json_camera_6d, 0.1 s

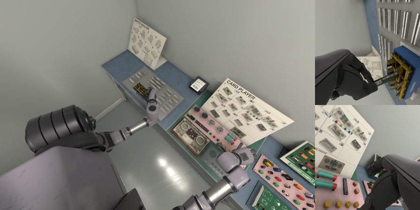R 488 284 674, 39 37 84, 89 -40 -24, 96, tips 15 -12 123, 26 105 124, 5 106 125, -16 106 122, -40 102 103. L -80 -97 838, -66 -43 62, -71 63 -32, 0, tips 22 -37 125, 21 -52 124, 5 -36 72, -11 -33 67, -26 -32 63. Base. Camera 869, 0 -43 -90
{"right": {"position": [0.488, 0.284, 0.674], "rotation": [-0.248, -0.841, 0.481, 0.886, -0.397, -0.239], "gripper": 0.096, "thumb": [0.015, -0.012, 0.123], "index": [0.026, 0.105, 0.124], "middle": [0.005, 0.106, 0.125], "ring": [-0.016, 0.106, 0.122], "little": [-0.040, 0.102, 0.103]}, "left": {"position": [-0.080, -0.097, 0.838], "rotation": [0.252, 0.649, 0.718, -0.706, 0.631, -0.322], "gripper": 0.000, "thumb": [0.022, -0.037, 0.125], "index": [0.021, -0.052, 0.124], "middle": [0.005, -0.036, 0.072], "ring": [-0.011, -0.033, 0.067], "little": [-0.026, -0.032, 0.063]}, "base": [0.000, 0.000, 0.000]}

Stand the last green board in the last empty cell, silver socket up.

{"right": {"position": [0.487, 0.284, 0.674], "rotation": [-0.248, -0.841, 0.480, 0.887, -0.397, -0.238], "gripper": 0.096, "thumb": [0.015, -0.012, 0.123], "index": [0.026, 0.105, 0.124], "middle": [0.005, 0.106, 0.125], "ring": [-0.016, 0.106, 0.122], "little": [-0.040, 0.102, 0.103]}, "left": {"position": [-0.078, -0.096, 0.849], "rotation": [0.254, 0.645, 0.721, -0.700, 0.636, -0.323], "gripper": 0.000, "thumb": [0.022, -0.045, 0.122], "index": [0.020, -0.045, 0.121], "middle": [0.005, -0.036, 0.073], "ring": [-0.011, -0.032, 0.067], "little": [-0.025, -0.032, 0.062]}, "base": [0.000, 0.000, 0.000]}
